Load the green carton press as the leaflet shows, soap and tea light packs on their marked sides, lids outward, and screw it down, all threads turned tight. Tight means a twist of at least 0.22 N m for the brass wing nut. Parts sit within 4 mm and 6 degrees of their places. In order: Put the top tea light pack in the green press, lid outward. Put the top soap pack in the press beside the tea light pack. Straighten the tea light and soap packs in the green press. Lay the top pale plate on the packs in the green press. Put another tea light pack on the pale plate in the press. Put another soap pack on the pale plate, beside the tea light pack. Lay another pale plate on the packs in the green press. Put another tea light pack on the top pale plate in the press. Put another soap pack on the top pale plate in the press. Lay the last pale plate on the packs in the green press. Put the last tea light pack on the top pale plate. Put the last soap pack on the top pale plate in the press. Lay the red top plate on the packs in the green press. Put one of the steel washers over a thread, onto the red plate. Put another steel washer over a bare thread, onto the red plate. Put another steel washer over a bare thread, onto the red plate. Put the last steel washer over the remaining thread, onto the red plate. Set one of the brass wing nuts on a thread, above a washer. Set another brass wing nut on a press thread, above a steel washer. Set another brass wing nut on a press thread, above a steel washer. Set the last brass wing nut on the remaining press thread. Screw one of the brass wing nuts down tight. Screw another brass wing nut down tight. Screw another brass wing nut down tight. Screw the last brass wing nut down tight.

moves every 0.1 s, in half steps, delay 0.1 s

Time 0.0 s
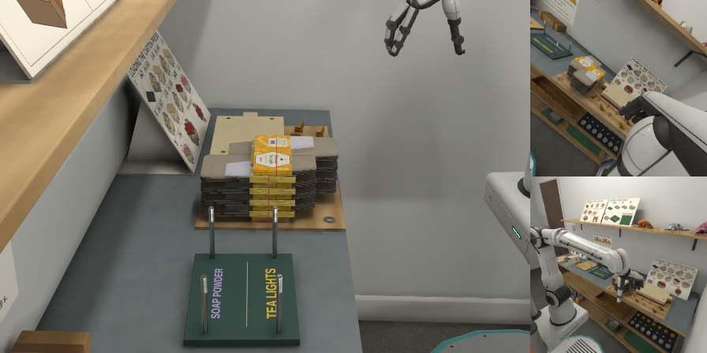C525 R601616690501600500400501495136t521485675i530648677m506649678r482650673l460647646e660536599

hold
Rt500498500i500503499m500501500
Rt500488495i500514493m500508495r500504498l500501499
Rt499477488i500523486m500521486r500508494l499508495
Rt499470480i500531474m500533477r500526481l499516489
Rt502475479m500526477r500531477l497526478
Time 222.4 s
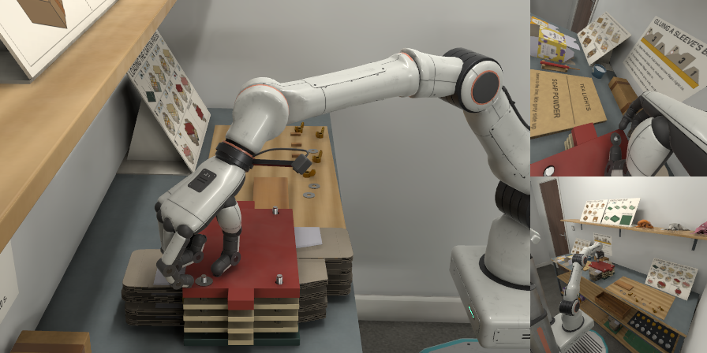C525 R476659497497600497425496434022t524536655i524596656m509562603r486556591l469557581e593597570

R502488501r500500502l500500502
R502474501m500500501r499501502
R502464501l501500502
R500464502l501499501
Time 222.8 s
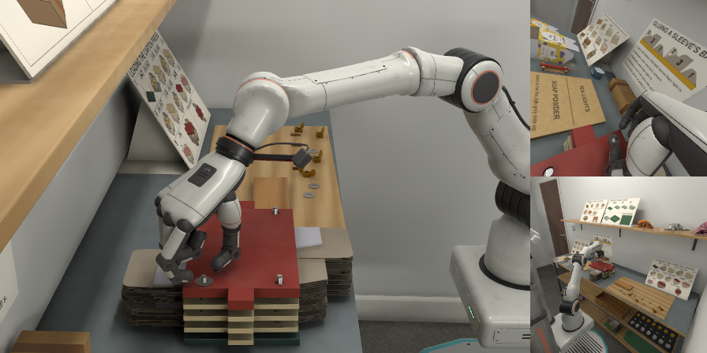C525 R476655497497600497425496434022t524536655i524596656m509562605r486557593l469556584e593597570

R500474502l501499501
R503488503
R503496503
hold
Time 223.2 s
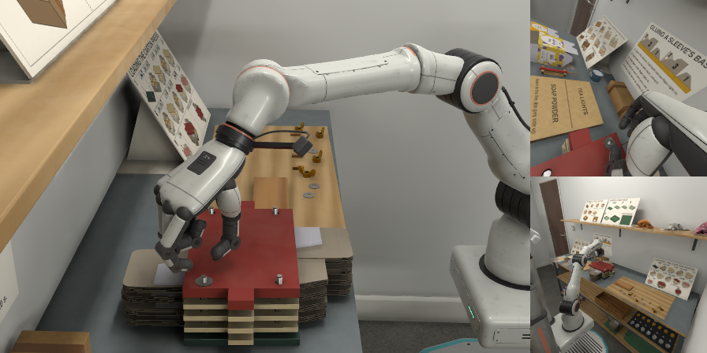C525 R476652497497600497425496434022t524536655i524596656m509562605r486557594l470556584e593597570

hold
R509488518500508500500
R517480541500516500500
R527482565500526500500
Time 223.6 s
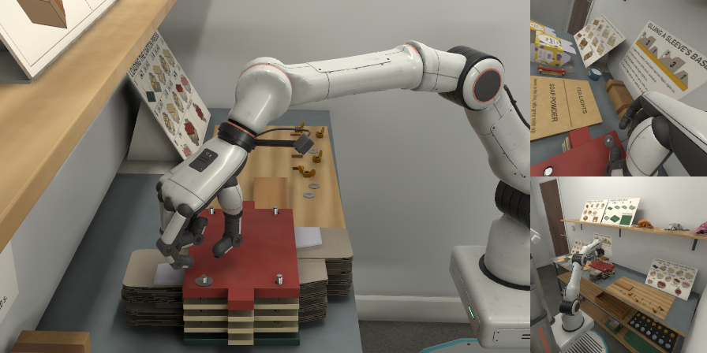C525 R477650501497600497421496439022t524536655i524596656m509562605r486557594l470556584e596594572

R535494582502534500500
R540498591502536500500
R540498593502538500500
R538498593502538500500
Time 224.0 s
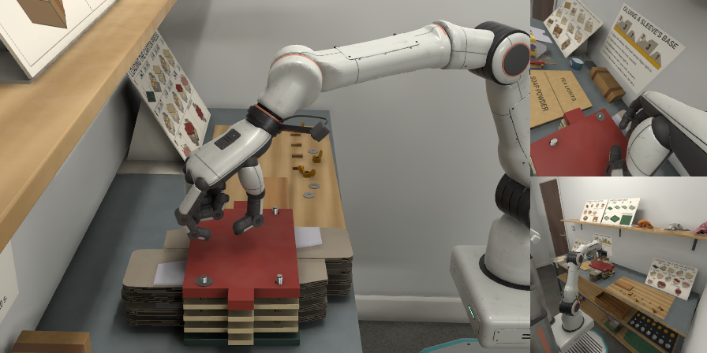C525 R485649520496600497407495462022t524536655i524596656m509562605r486557594l470556584e612585580

R538498593502538500500
R538498592504536499500
R538498593504538499500
R538498592503538497500
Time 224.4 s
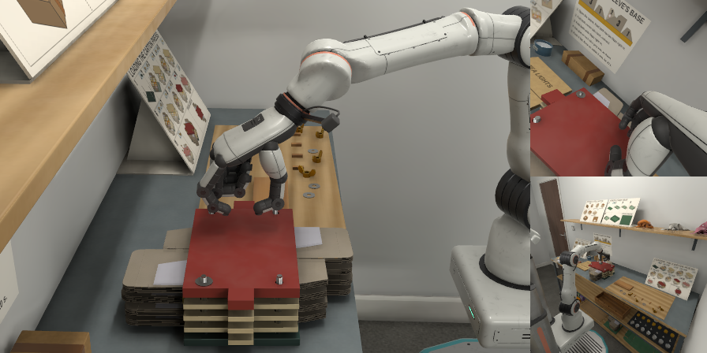C525 R493649540495600498401495490022t524536655i524596656m509562605r486557594l470556584e626580587

R540498591503536497500
R538500593503538497500
R538500592503538497500
R537500590503536497500
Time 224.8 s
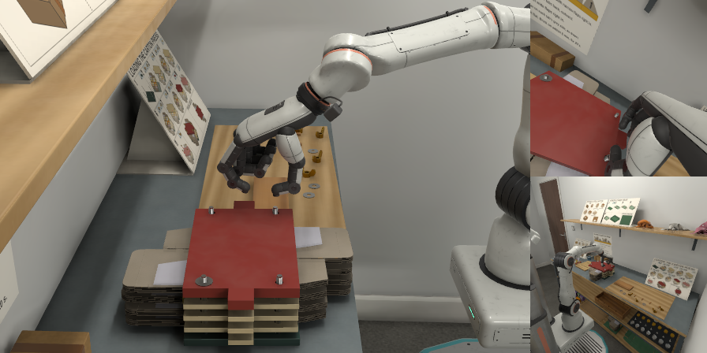C525 R500649557495600499401495515022t524536655i524596656m509562605r486557594l470556584e634579590

R538498592504538499500
R535498590504538499500
R536498592503538497500
R538500593503538497500
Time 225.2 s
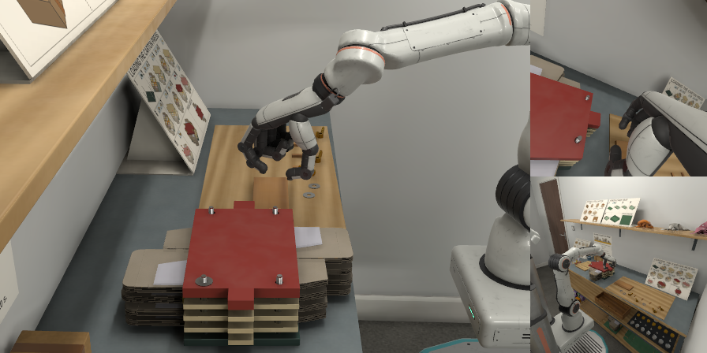C525 R509649580495600500411495546022t524536655i524596656m509562605r486557594l470556584e645579594

R538500592503538497500
R538502593503538497500
R536506594503538497500
R536522592503536497500
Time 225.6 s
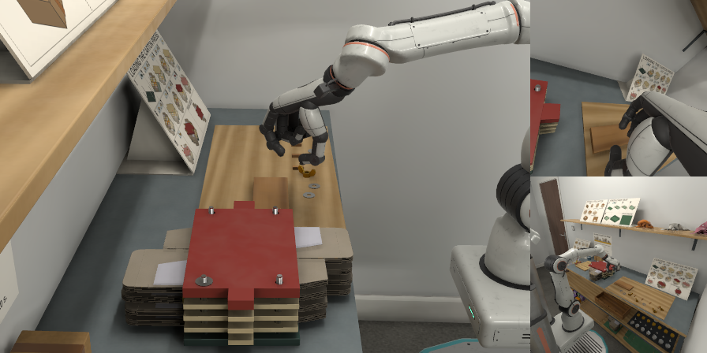C525 R517650601496600502428496569022t524536655i524596656m509562605r486557594l470556584e650579594

R535542588503532497500
R532564578501524498500
R528578571502518500500
R524586564504514499500
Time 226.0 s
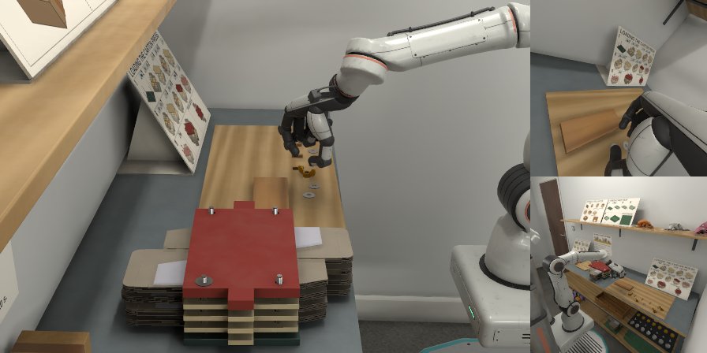C525 R524660616497600502441497581022t524536655i524596656m509562605r486557594l470556584e651579593

R524586560504512499500
R518568547502510500500
R515550533
R508526516502504500500
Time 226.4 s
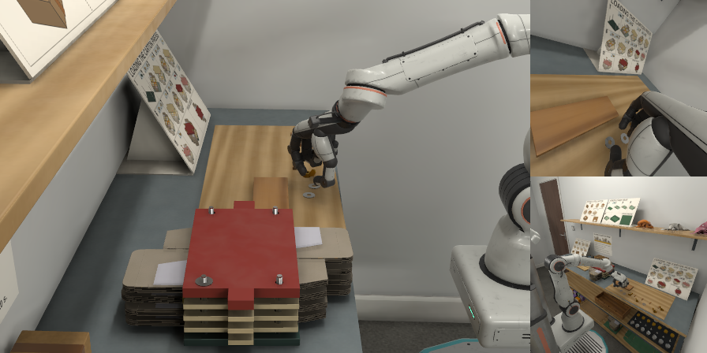C525 R528678628498600502448497585022t524536655i524596656m509562605r486557594l470556584e648579592

R503508505
hold
hold
hold
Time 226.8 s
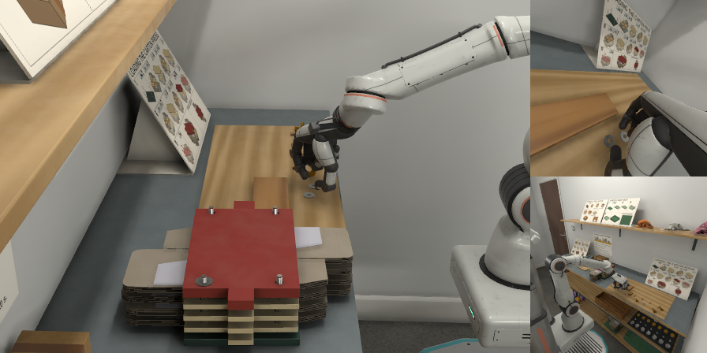C525 R529679629498600503449496586022t524536655i524596656m509562605r486557594l470556584e648579592

hold
R500500500
hold
R500500500
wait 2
R498518499
R496536499502500501500
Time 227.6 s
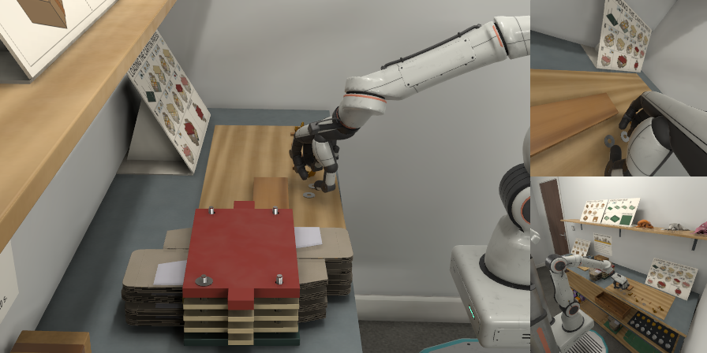C525 R528681629498600503449496586022t524536655i524596656m509562605r486557594l470556584e647579593

R496538499
R498526500
R500512500
hold
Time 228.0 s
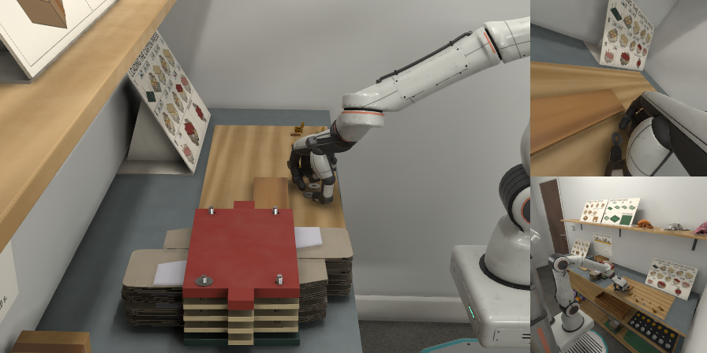C525 R528686629498600504449495586021t523536654i524596656m509562605r486557594l470556584e644579593

hold
Rt501505500i500495500
hold
Ri501495500
Ri501495500
hold
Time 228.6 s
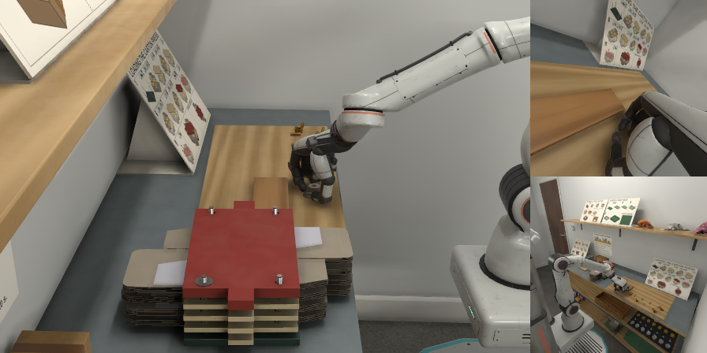C525 R528687629498600504449495586015t524541654i525591656m509562605r486557594l470556584e644579593

Rt500502501i500495500
Rt500503501i500495500
Rt500503501
Rt500504500i500495500
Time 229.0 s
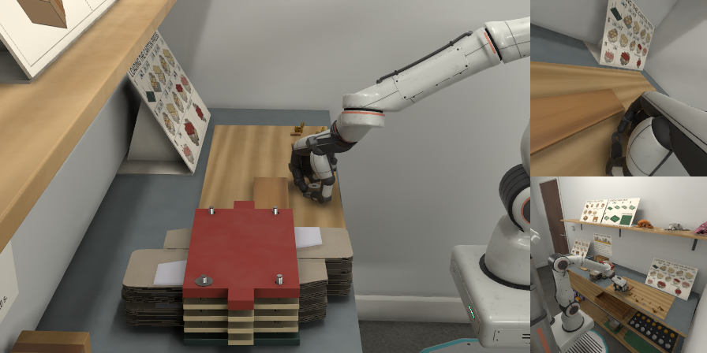C525 R528687629497600504449495586010t524542654i525586656m509562605r486557594l470556584e644579593

Rt500504500i500495500
Rt500501500i500499499
Rt501502499i501498498m500500496r500501496l500500497
Rr500500496l501500496
Rt501504499i501496499m500500495r500500496
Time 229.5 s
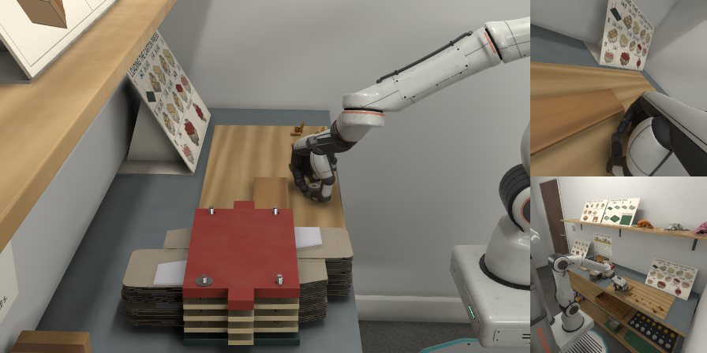C525 R528686629497600504449495586009t524544654i525585657m509562604r486557593l470556584e644579593

Ri500496499m500500495r500500496l501501496
hold
Rm500500496r500501496l500501497
R502498501
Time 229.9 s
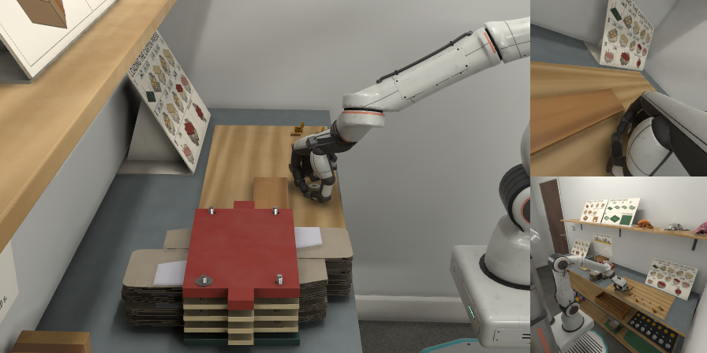C525 R528686629497600504449495586009t524543654i525584657m509562597r486557587l470557578e644579593

R502488501
R500470500m500501499r500502498l500501499
R500448500
R502426500
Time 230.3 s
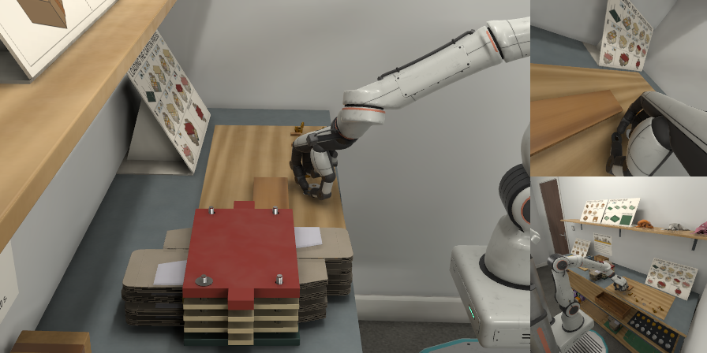C525 R528683629497600504449495586008t525544655i525585657m509562595r486558585l469557577e645579593

R500404500t500503499r500500501
R500396492498498499500m500500501l501499501
R497396478498494499500
R492418452500490500500t500504499l501500500
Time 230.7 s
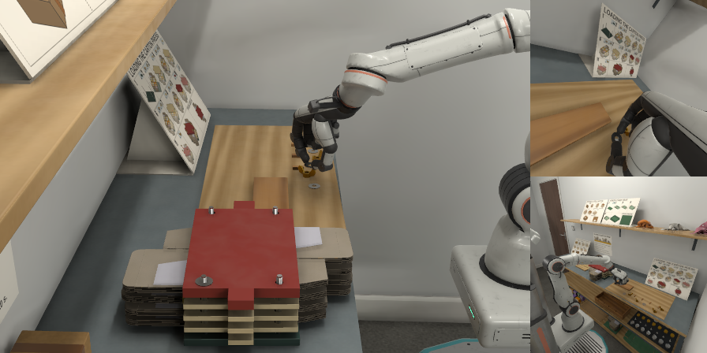C525 R528664628497600504448495585009t525544655i525584657m509563594r486559584l469558576e652579592

R489448422500484498500r500500499
R486476403500482498500m500500499
R484492397500480498500
R483500393498478499500
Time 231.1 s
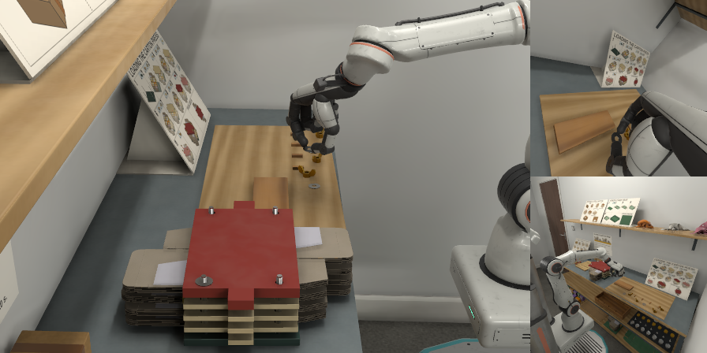C525 R525651610497600505438494579009t525544655i525584657m509563594r486559584l470558576e654579595

R483502393498478500500
R483502391498478500500
R485502390496478499500
R483500393496478499500
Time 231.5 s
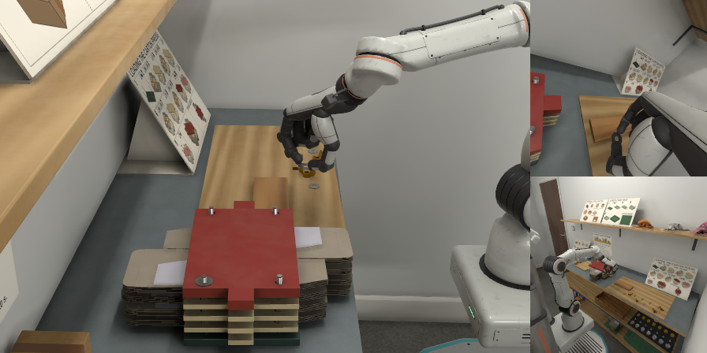C525 R521652586496600505427494568009t525544655i525584657m509563594r486559584l470558576e649579596

R483500393496478499500
R483500393496478499500
R483500393496478501500
R483500391498478500500
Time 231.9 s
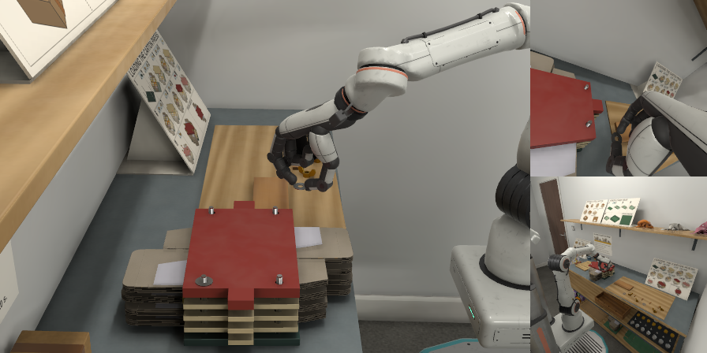C525 R518651566497600504418495557009t524544655i525584657m509563594r486559584l470558576e643579594

R484500395498478500500
R483500393496478501500
R484500397496478499500
R486500394496478499500
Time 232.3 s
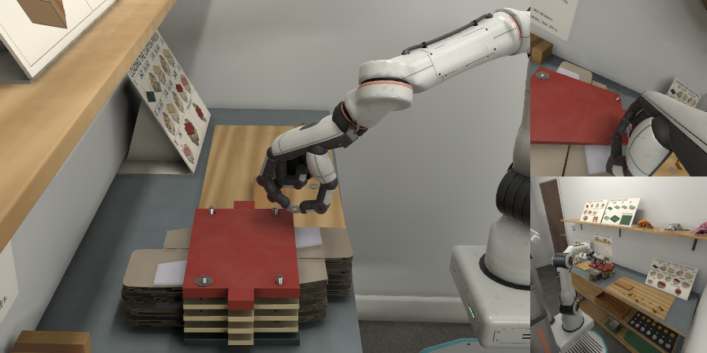C525 R513652539496600503409495541009t524544655i525584657m509563594r486559584l470558576e632579586

R485500392496478501500
R483498393496478501500
R484498395496478501500
R486506411496482501500
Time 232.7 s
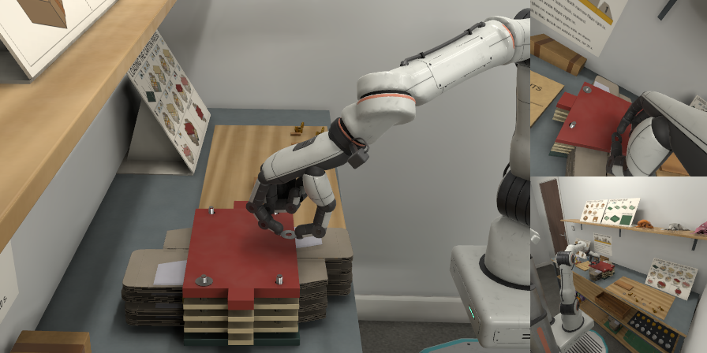C525 R510652515497600502404496526009t524544655i525584657m509563594r486559584l470558576e623582577

R490514435498486500500
R495514464
R498506486
hold
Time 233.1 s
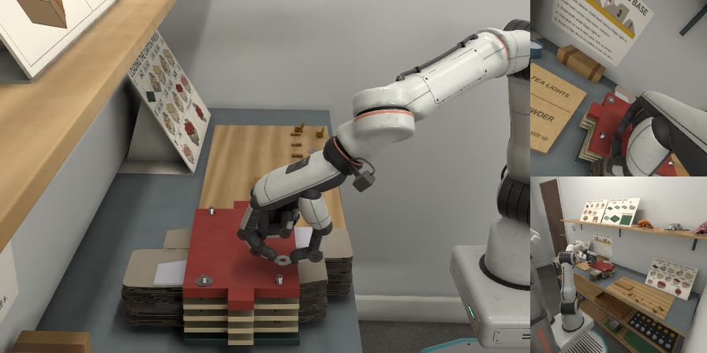C525 R508654503497600502402496518009t524544655i525584657m509563594r486559584l470558576e619584572

hold
R502498501
R502498501498500500500
R502498500
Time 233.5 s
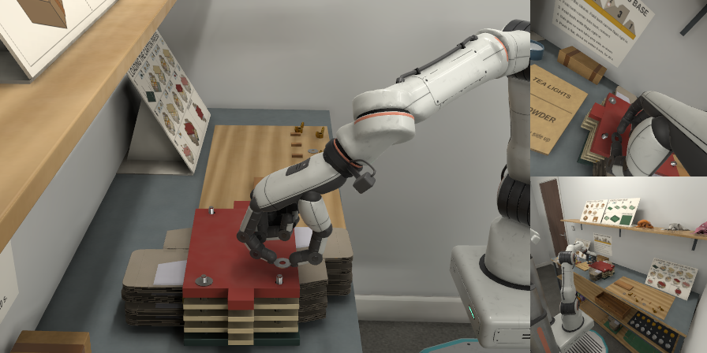C525 R508654503496600501402496518009t524544655i525584657m509563594r486559584l470558576e619584572

R497500488
R494504475
R496506476
R498506486
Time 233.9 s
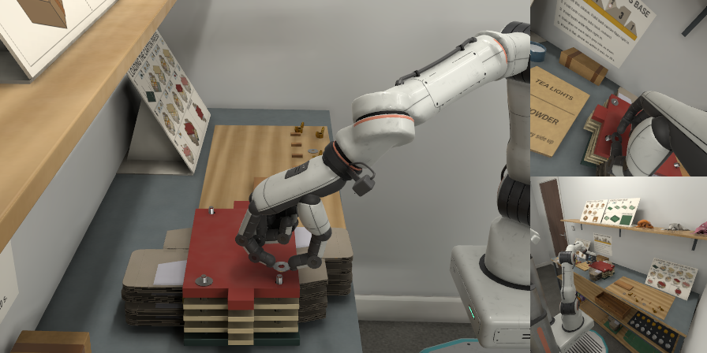C525 R507655499496600501402496518009t524544655i525584657m509563594r486559584l470558576e617585569

R500506494
R500506498
R500506502
R502508501
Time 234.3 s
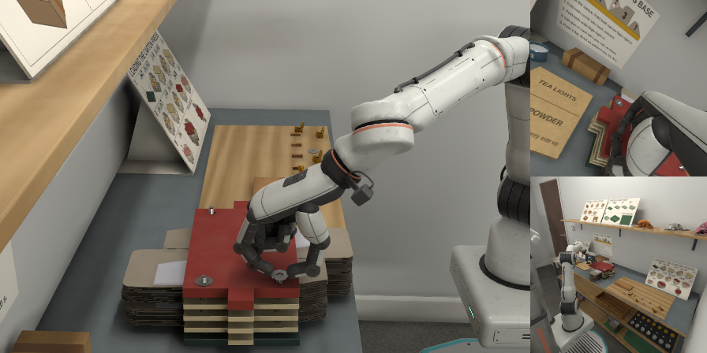C525 R506657497496600501402496518009t524544655i525584657m509563594r486559584l470558576e617586569

R502510501
R502510501
hold
R500500502
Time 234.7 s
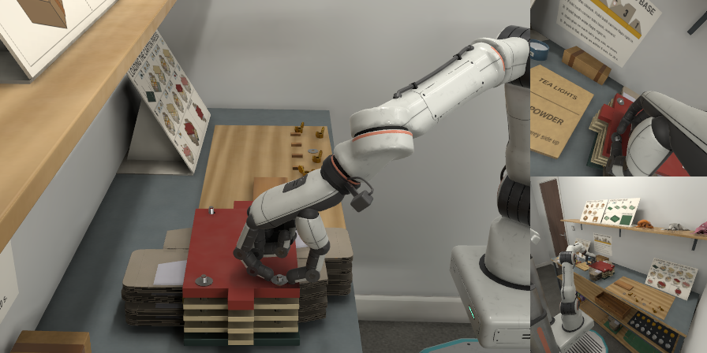C525 R507659497496600501402496518009t524544655i525584657m509563594r486559584l470558576e617586569

hold
hold
hold
Rt499503498
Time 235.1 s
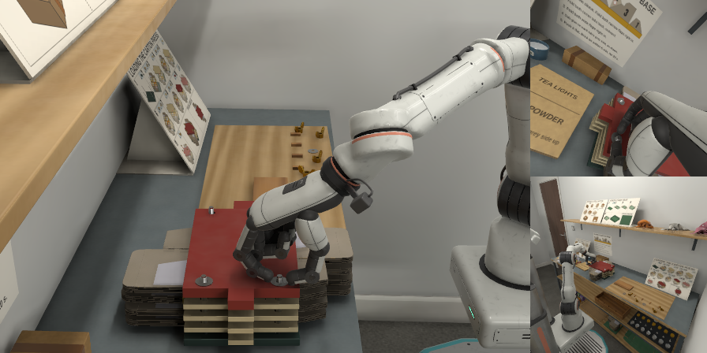C525 R506660497496600501402496518009t524544655i525584657m509563594r486559584l470558576e616586568

R503496503t499503499m500500501r499500500
Rm500500502r499500501l500500501
hold
R502498501r500500501
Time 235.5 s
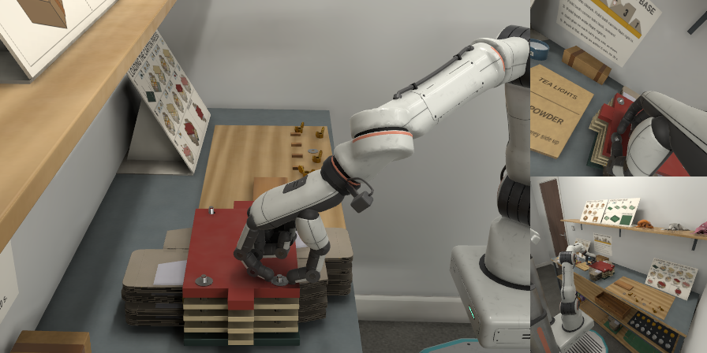C525 R507659498496600501402496518009t524544655i525584657m509563596r485559585l469558577e617586569

hold
hold
Rt500501499i500498499
Rt500499500i500499500
Ri500501500
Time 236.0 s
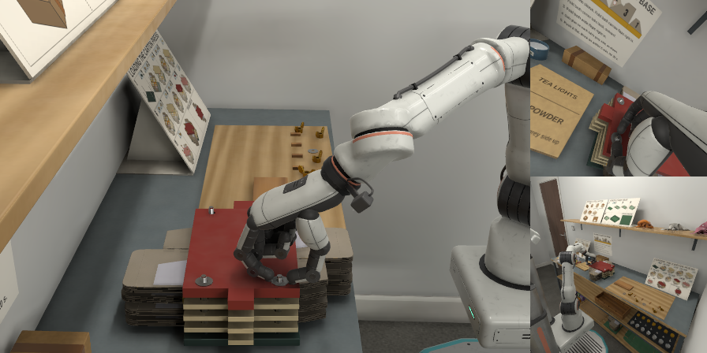C525 R507659498496600501402496518009t524544655i525584657m509563596r486559585l469558577e617586569

Rt500498500i500502500
Rt500497500i500503500
Rt500493500i499509500m500500503r500500503l500500502
Rt500493500i499510499m500499507
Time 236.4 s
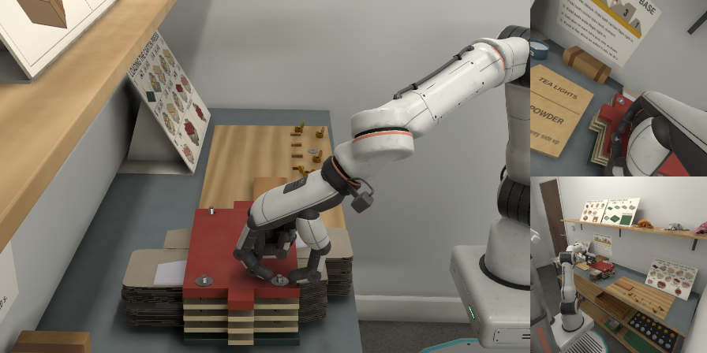C525 R507659498496600501402496518012t523542655i525586657m509563596r486559585l469558577e617586569

Rt500497500m500499507r500500503l500500502
Rm500500505r500500503l500500502
Rm500500503r500500503l500500502
R502488501r500500503l501500502
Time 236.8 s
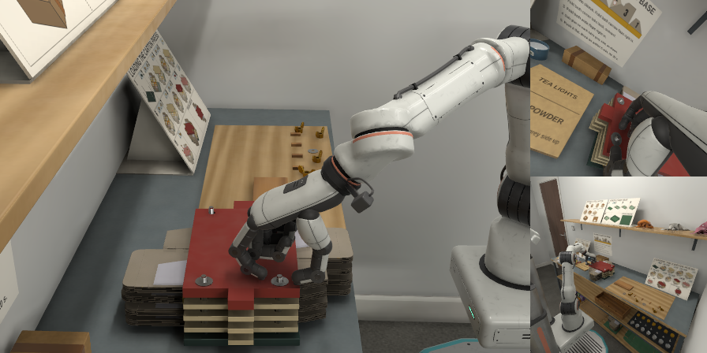C525 R507659498496600501402496518021t523537655i524596656m509562604r486559590l469557580e617586569

R502474501l501500502
R500464502r500499502l501499502
R500466502
R502474501r500499501
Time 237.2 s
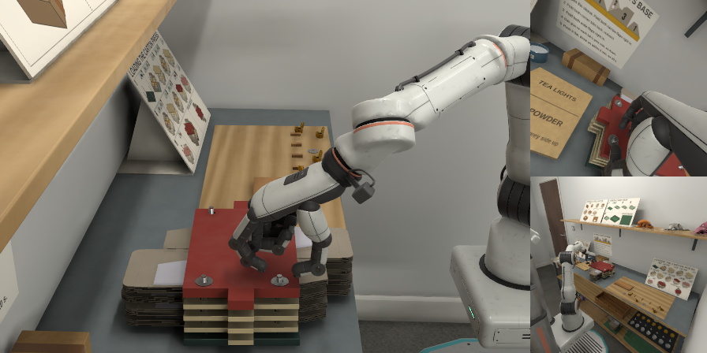C525 R507654498496600501402496518021t523537655i524596656m509562605r486558593l469557583e617586569

R502486501r500499501l501499501
hold
hold
hold
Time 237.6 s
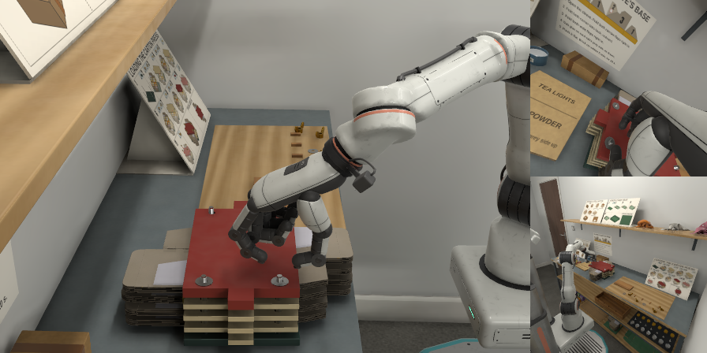C525 R507652497496600501402496518021t523537655i524596656m509562605r486557594l470556584e617586569

R503488522
R506480546500502500500
R507482575500504500500
R508494597500506500500
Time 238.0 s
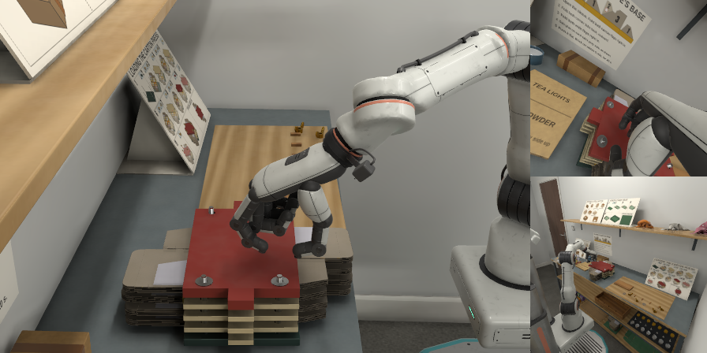C525 R507649506496600501402496520021t523537655i524596656m509562605r486557594l470556584e621583574

R509498607500508500500
R509498607500508500500
R508500605502506500500
R508498605502506500500
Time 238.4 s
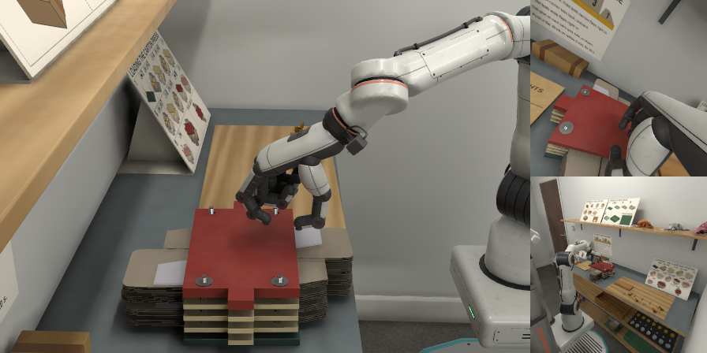C525 R509649527496600500403496524021t523537655i524596656m509562605r486557594l470556584e628580583

R509498607502508500500
R509498607502508501500
R508498605502508501500
R508498605502508500500
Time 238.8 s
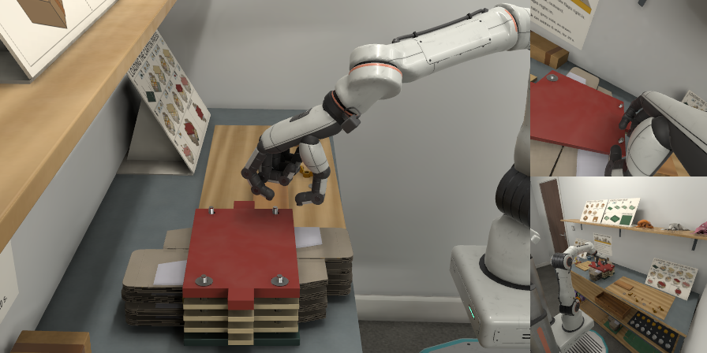C525 R510649550496600500404496529021t523537655i524596656m509562605r486557594l470556584e638579591

R509498607502508500500
R509498607502508500500
R509498609502508500500
R508498605502506501500
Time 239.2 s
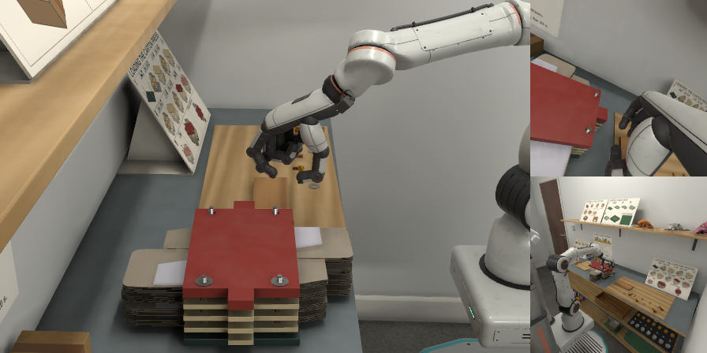C525 R512649573496600500406496534021t523537655i524596656m509562605r486557594l470556584e646579594

R510498605502506501500
R516500603502508500500
R526500603502510500500
R538500600504510501500
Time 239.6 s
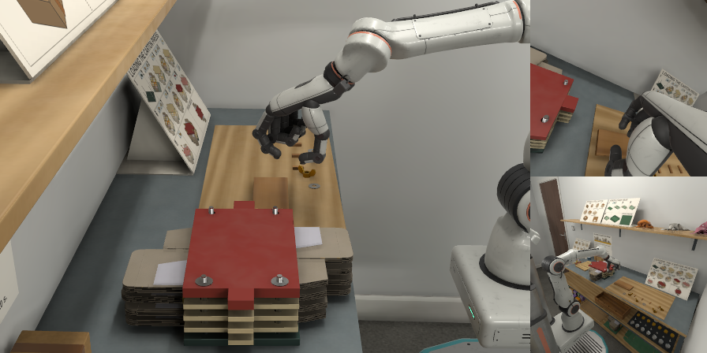C525 R515649596496600500408497539021t523537655i524596656m509562605r486557594l470556584e652579594

R549500595504508501500
R556508589502508500500
R550528584502508500500
R541548580502508500500
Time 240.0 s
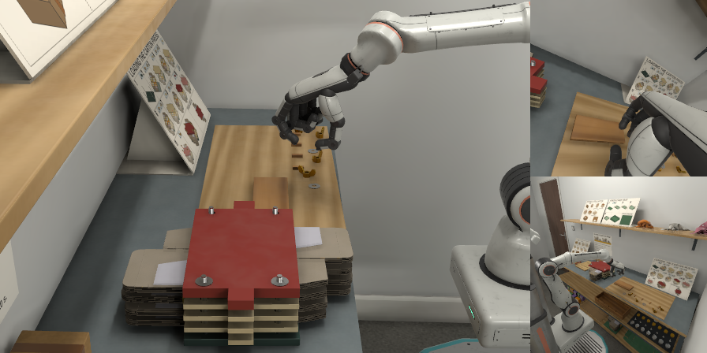C525 R527652619496600501411496545021t523537655i524596656m509562605r486557594l470556584e663581589

R527566574
R517580566504504499500
R511586559
R510580555502502500500
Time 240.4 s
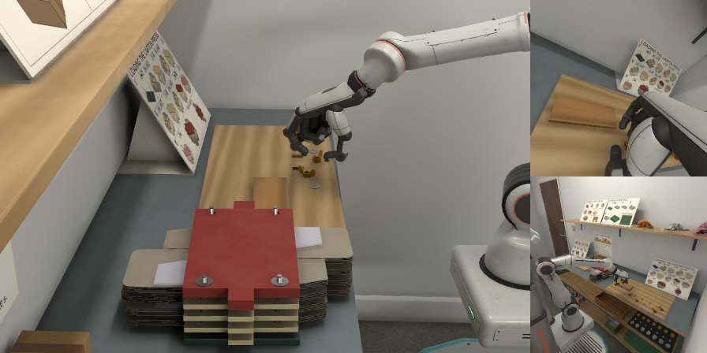C525 R531668634496600501412496547021t523537655i524596656m509562605r486557594l470556584e659581586

R510568547
R506546533502502501500
R504524516
hold
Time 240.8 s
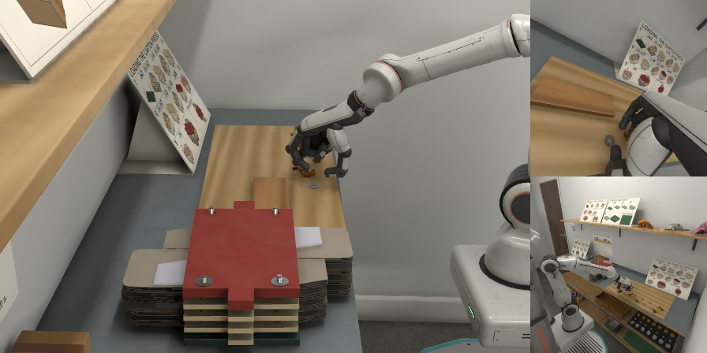C525 R533679642496600501412496548021t523537655i524596656m509562605r486557594l470556584e654580587

hold
hold
hold
hold
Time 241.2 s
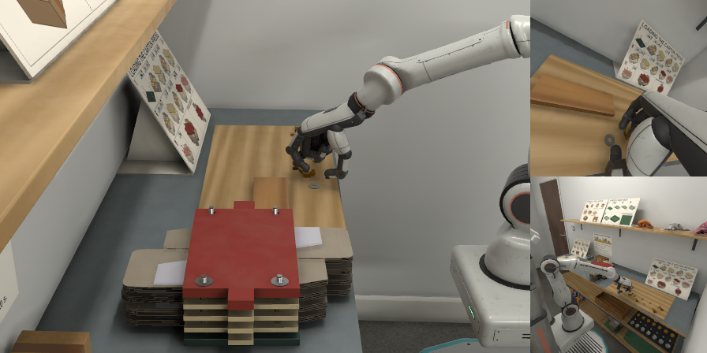C525 R533679641496600502413495548021t523537655i524596656m509562605r486557594l470556584e654580587

R500500500
R498502499
hold
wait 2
R498516499
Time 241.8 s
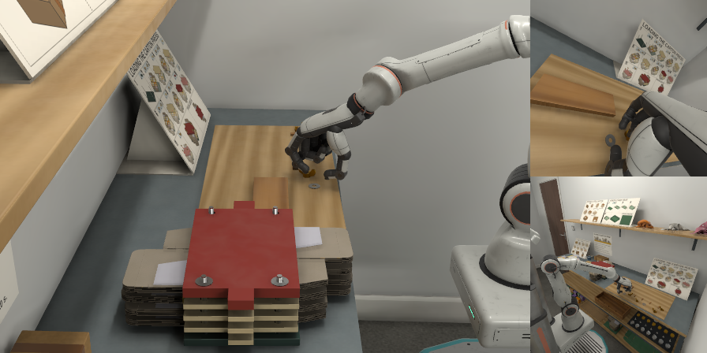C525 R532680641496600502412495548021t523537655i524596656m509562605r486557594l470556584e654580587

R494534500
R496538499500502498500
R498524500
R500510500
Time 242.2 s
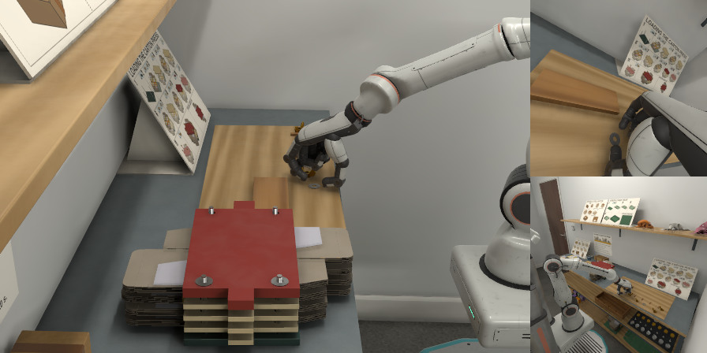C525 R531686641497600502413497549021t523537655i524596656m509562605r486557594l470556584e650579589

hold
hold
Rt501505500i500495500
hold
Ri500495500
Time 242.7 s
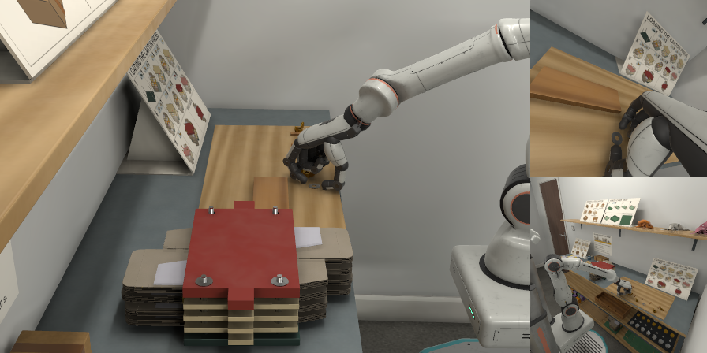C525 R531687641497600502413496549017t524539654i524594656m509562605r486557594l470556584e650579589

Ri500495500
hold
Rt500502500i500495500
Rt500503500i500495500
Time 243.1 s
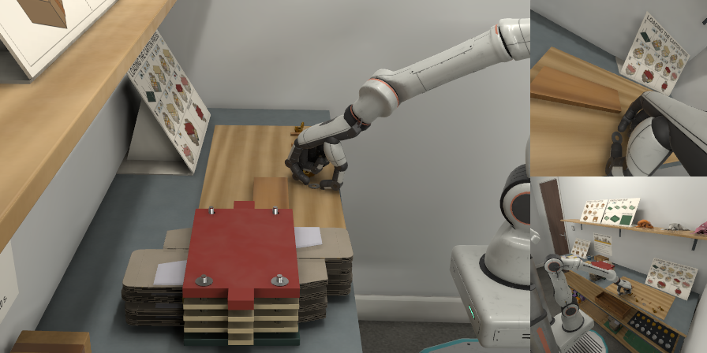C525 R531687641497600502413496549012t524542654i525588656m509562605r486557594l470556584e650579589

Rt500503500
Rt500504500i500495500
Rt500501499i500499499r500500499
Rt501502499i501497498m500500496r500500496l500501497
Rm500499495
